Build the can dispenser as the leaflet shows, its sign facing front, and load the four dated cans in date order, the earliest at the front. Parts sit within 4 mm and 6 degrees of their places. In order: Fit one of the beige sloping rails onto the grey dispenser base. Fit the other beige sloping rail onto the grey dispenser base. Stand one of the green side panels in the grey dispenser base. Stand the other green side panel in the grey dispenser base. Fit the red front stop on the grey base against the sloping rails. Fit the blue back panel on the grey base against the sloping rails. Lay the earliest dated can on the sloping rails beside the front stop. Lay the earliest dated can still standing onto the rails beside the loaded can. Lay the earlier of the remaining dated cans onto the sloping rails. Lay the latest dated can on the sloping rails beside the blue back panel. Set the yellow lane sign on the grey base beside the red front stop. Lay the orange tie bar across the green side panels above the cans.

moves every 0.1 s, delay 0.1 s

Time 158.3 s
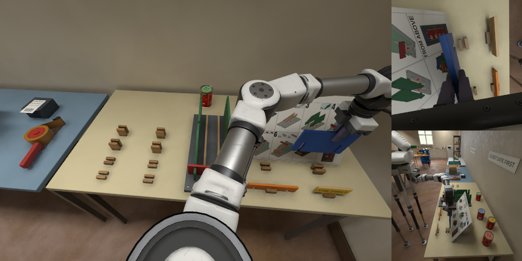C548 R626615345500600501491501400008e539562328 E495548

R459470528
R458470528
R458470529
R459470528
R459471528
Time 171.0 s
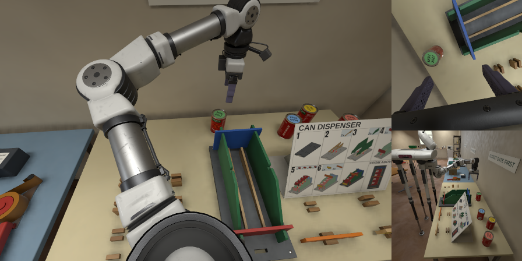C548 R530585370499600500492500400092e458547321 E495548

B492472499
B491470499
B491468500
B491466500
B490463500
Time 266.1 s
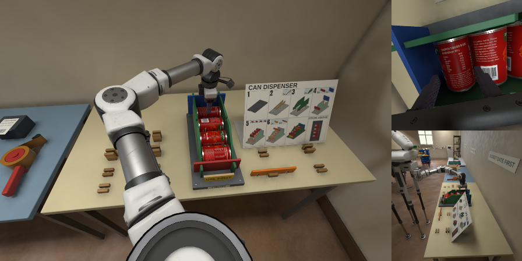C548 R516624398499599511509511401065e457564325 E495548

R501483498
R500491499
hold
hold
hold
R502489498500500500465
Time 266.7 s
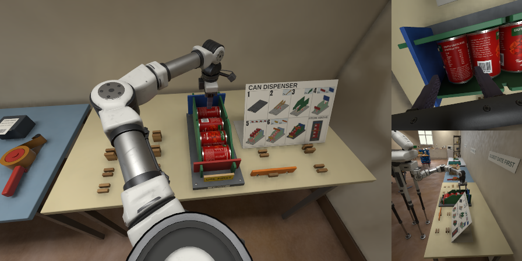C548 R516618398499599511509511401065e457560324 E495548

R506478495499500500500
R517476485498500500500
R529485475
R537501468498500500500
R538514466
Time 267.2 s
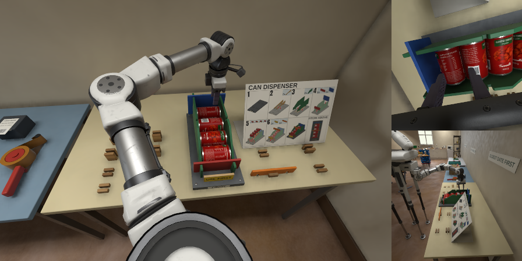C548 R524610391499600509509509401035e459556324 E495548

R538522466498500499500e508510507
R537523467498500499500e510511508
R538523467e514509509
R538523467498500500500e518508510
R538523466e519509510
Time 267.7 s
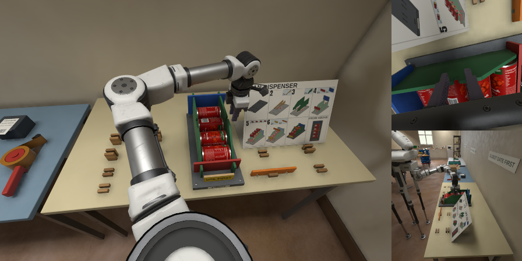C548 R541619375499600507509507401030e463559327 E495548

R537523467498500500500e520510510
R538523467
R538522467
R538523466498500499500
R538522466
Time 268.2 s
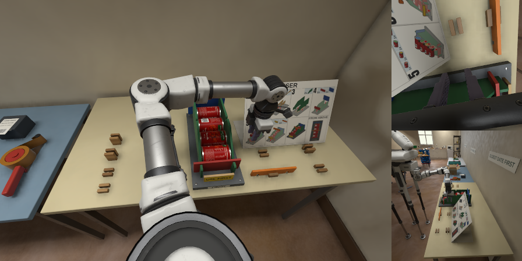C548 R563632357499600504509504401030e474563332 E495548

R538523467498500500500
R538522467499500500500
R538523467
R537521468499500499500
R530518473
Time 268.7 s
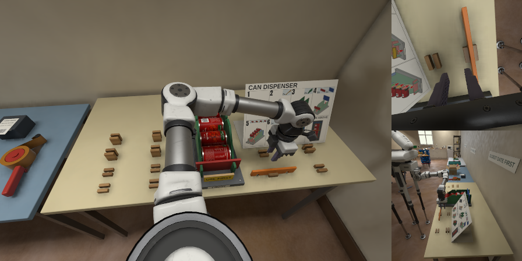C548 R582643340500600502509502400030e491569337 E495548

R522513481498500500500
R512507490499500500500
hold
hold
R500500500
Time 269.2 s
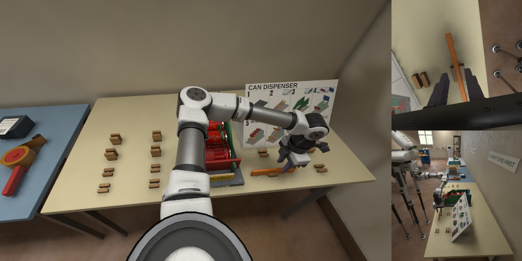C548 R590648333500600500509500400030e501572337 E495548

hold
R500506500
R499516500
R499524500501500500500
R499524500
R500517500
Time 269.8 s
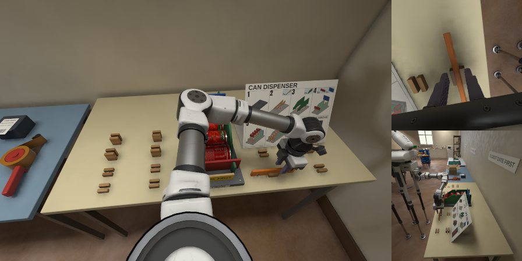C548 R589653333500600501509501400030e501575337 E495548

hold
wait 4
R500500500500500500470
hold
hold
hold
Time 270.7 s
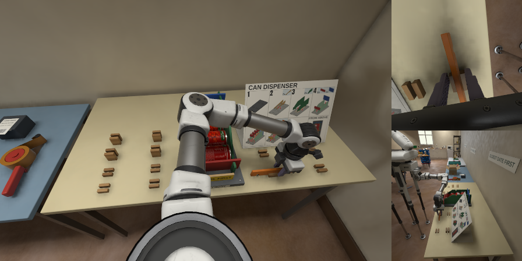C548 R589658333500600501509501400030e502577337 E495548

hold
hold
hold
hold
R500493500
R499480500
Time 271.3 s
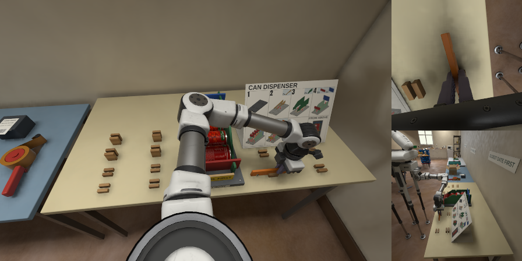C548 R589657333500600501509501400008e502577337 E495548

R497465501
R495454503
R487450508499500500500e482478498
R476453515
R466461522
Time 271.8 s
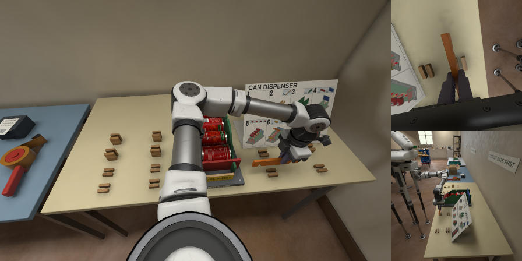C548 R586638335500600501509501400008e497568337 E495548

R460469526
R457474529
R456477530
R456477530
R456477530
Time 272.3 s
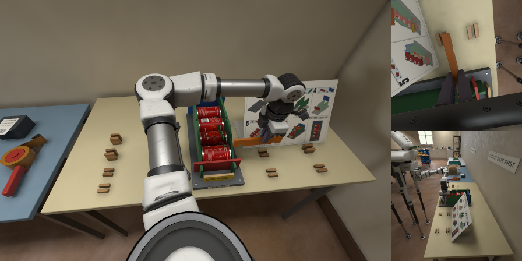C548 R565623349500600500509500400008e478561333 E495548

R456476529500500500500
R455476529
R456476529
R456477530
R456481530
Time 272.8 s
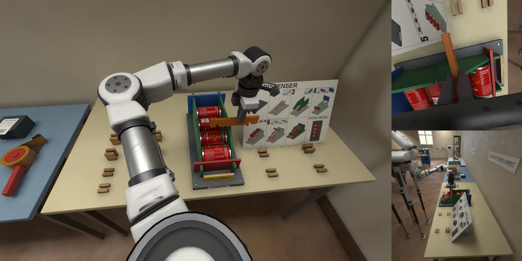C548 R543611364501600500510500400008e462557326 E495548

R455487530
R462500525500500500500
R476516516
R490521507
R498513502
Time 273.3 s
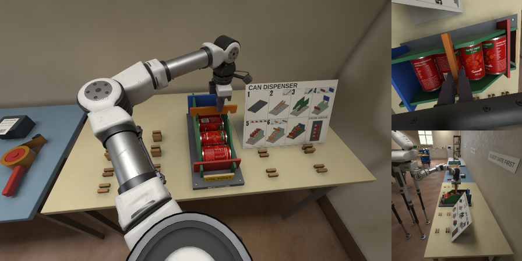C548 R525611375501600500510500400008e453557321 E495548

hold
R500500500
hold
R500501500
R501505500
R501510499499500500500
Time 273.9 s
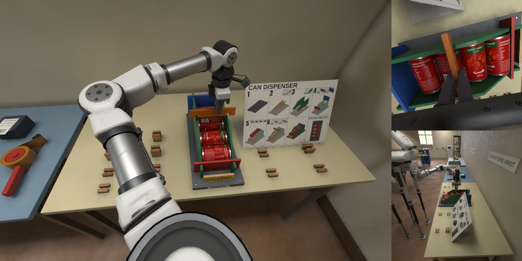C548 R525613376500600500509500400008e453559321 E495548

R501512499
R500513500
R500516500
R500519500
R500518500
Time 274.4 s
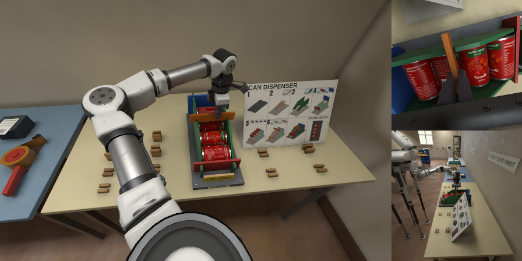C548 R525620375500600499509499400008e453562322 E495548

R500514500
R500508500
hold
hold
R500503500500500500540
R500503500500500500540
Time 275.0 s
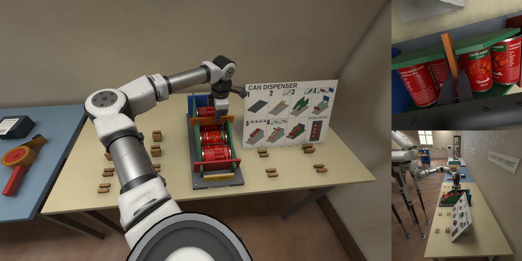C548 R525624376500600500509499400008e452564322 E495548

R500503500500500500540
R500503500499500500540
R500502500500500500540
R500499500500500500540
R500499500500500500540
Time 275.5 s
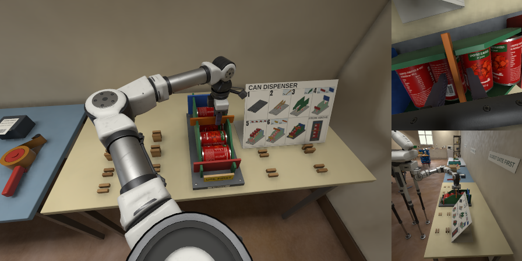C548 R525625375500600499509499400043e452565322 E495548

R500499500500500500540
R500500500500500500540
R500500500500500500532
hold
hold
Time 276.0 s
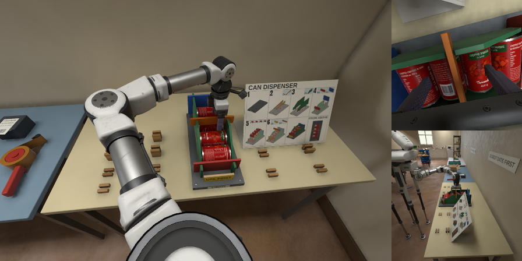C548 R525625376500600499509499400106e452565322 E495548

R500493500
R500479500
R504465498
R510456493
R521455487
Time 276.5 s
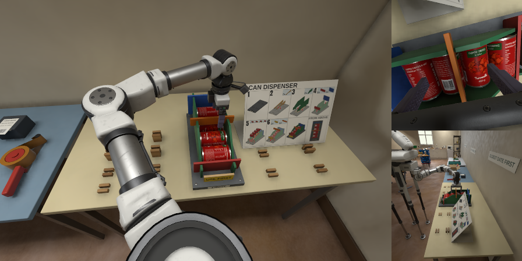C548 R525618375500600499510499400109e453561322 E495548

R530458481
R537463476
R540465474
R537469476
R530476481
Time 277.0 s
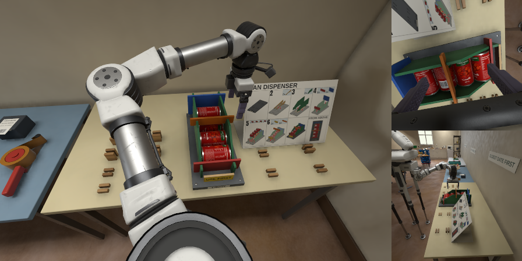C548 R540597366500600500510500400109e462549324 E495548

R519485488
R509493494
hold
hold
hold
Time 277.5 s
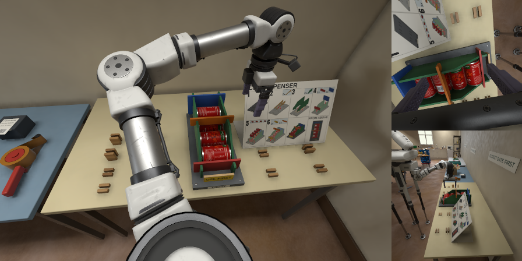C548 R549590360500600500510500400109e468545325 E495548

hold
hold
hold
hold
hold
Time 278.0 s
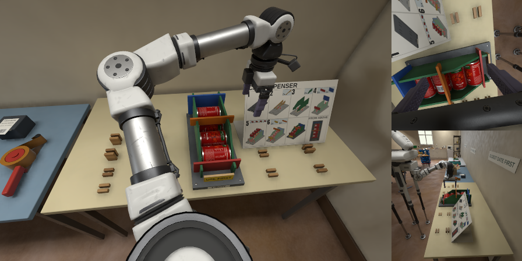C548 R549590360500600500510500400109e468545325 E495548

hold
hold
hold
hold
hold
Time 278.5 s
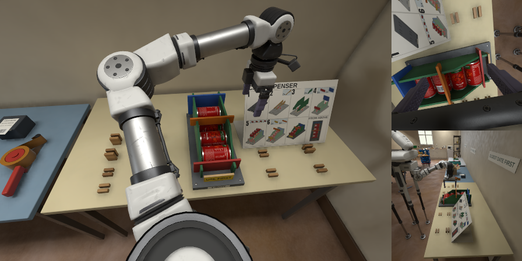C548 R549590360500600500510500400109e468545325 E495548

done
